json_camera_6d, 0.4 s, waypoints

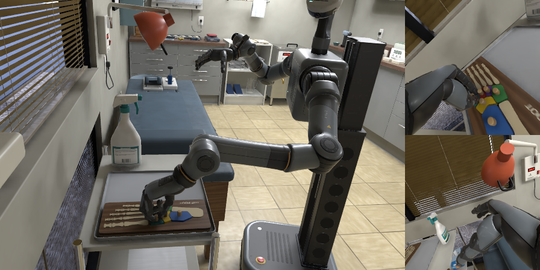R 34 -296 1386, -39 78 -49, -92 -33 19, 96, tips 17 -13 122, 29 106 124, 6 107 125, -18 107 121. L -124 215 871, -13 91 39, 99 9 12, 1, tips 17 -37 123, 24 -53 124, 6 -56 124, -14 -43 57. Camera 1414, 6 -91 -40
{"right": {"position": [0.034, -0.296, 1.386], "rotation": [0.011, -0.527, -0.850, -0.923, -0.333, 0.194], "gripper": 0.096, "thumb": [0.017, -0.013, 0.122], "index": [0.029, 0.106, 0.124], "middle": [0.006, 0.107, 0.125], "ring": [-0.018, 0.107, 0.121]}, "left": {"position": [-0.124, 0.215, 0.871], "rotation": [-0.076, -0.403, 0.912, 0.988, 0.090, 0.122], "gripper": 0.001, "thumb": [0.017, -0.037, 0.123], "index": [0.024, -0.053, 0.124], "middle": [0.006, -0.056, 0.124], "ring": [-0.014, -0.043, 0.057]}}

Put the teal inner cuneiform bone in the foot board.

{"right": {"position": [0.033, -0.296, 1.386], "rotation": [0.010, -0.527, -0.850, -0.923, -0.332, 0.195], "gripper": 0.096, "thumb": [0.017, -0.013, 0.122], "index": [0.029, 0.106, 0.124], "middle": [0.006, 0.107, 0.125], "ring": [-0.018, 0.107, 0.121]}, "left": {"position": [-0.125, 0.216, 0.871], "rotation": [-0.076, -0.404, 0.912, 0.989, 0.089, 0.122], "gripper": 0.003, "thumb": [0.016, -0.035, 0.123], "index": [0.024, -0.054, 0.124], "middle": [0.006, -0.058, 0.124], "ring": [-0.013, -0.043, 0.057]}}
